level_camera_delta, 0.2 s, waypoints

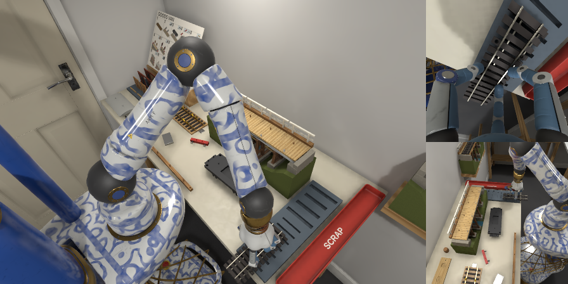R 55 735 280, 3 100 -3, 64 -4 -77, 43, tips 0 -34 147, 21 17 145, -22 17 145. Base. Camera 778, -7 71 70, 100 10 0

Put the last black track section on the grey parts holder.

R500501500500500500485t500510497i497494498m502495499 B500500500
